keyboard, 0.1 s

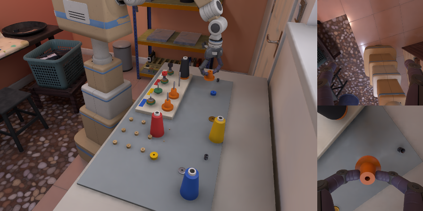R 253 534 963, 0 100 0, 91 0 42, 22, tips 0 -24 130, 0 15 131. L -222 423 1783, 0 100 0, 82 0 -57, 126, tips 0 75 146, 0 -74 147. Base. Camera 1480, 0 60 80, 100 0 0

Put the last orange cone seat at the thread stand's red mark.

R> a18 r12 s2 q2 x15
